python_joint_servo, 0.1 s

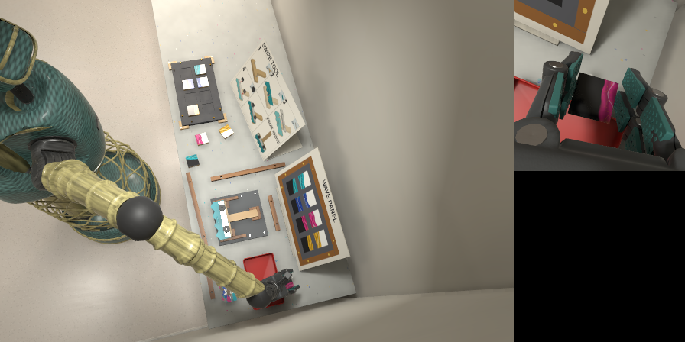R joints 138 34 -30 81 -129 35 -91, 791 -758 104, 58 9 -81, 14 -99 -1, 49. Torso joints 598. Base. Camera 551 -790 1601, 14 30 -94, 97 -24 7
arm.servo_j([2.411, 0.587, -0.516, 1.412, -2.256, 0.612, -1.596])
arm.gripper.move(0.049)
torso.move(0.598)
base.move(0.000, 0.000, 0.000)

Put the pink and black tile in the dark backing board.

arm.servo_j([2.483, 0.570, -0.514, 1.531, -2.263, 0.596, -1.676])
arm.gripper.move(0.040)
base.move(0.000, 0.000, -0.001)
